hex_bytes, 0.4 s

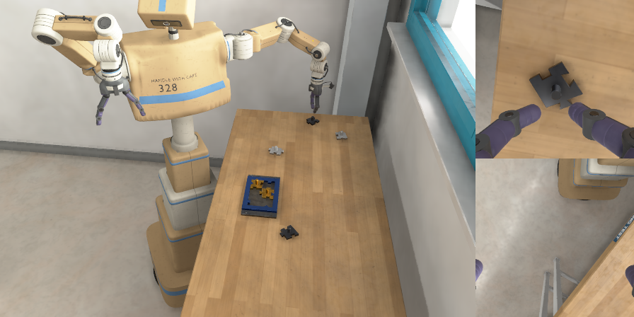R -402 749 1190, 0 100 0, 93 0 37, 126, tips 0 -74 146, 0 74 147. L 374 1105 1817, 0 100 0, 11 0 -99, 24, tips 0 21 146, 0 -20 146. Base. Camera 1186, -1 62 79, 100 1 0

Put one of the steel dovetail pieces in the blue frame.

8008008008008008000008008008008008008007F680184F800800800DB88007E6800800812805800800800
